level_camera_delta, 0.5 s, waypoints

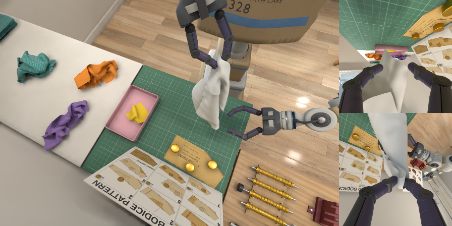R 83 312 235, 35 81 -47, 94 -29 19, 0, tips 0 -3 146, 0 11 149. L 186 576 168, -86 50 13, -15 0 -99, 46, tips 0 32 146, 0 -31 146. Base. Camera 1522, -7 94 34, 100 7 0

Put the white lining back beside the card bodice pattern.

R500500500500500500500t500522487i500463477 L527543501500494504501t500500500i500500500 B500500500
